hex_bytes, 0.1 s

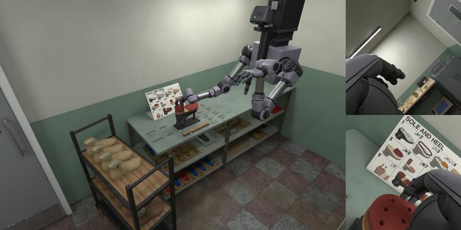R 31 1016 1714, -2 100 1, -57 -2 82, 72, tips 15 3 124, 24 89 125, 5 91 125, -12 43 56, -28 40 51. L 344 499 1034, -52 75 -40, 72 64 26, 96, tips 15 12 123, 26 -105 124, 5 -106 125, -16 -106 122, -40 -102 103. Base. Camera 1232, -2 54 84, 100 3 0

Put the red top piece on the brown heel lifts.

80080181280080080068E800800800800800800800800800800800800800800800800800800800800800000800800800800800800800800800800800800800800800800800800
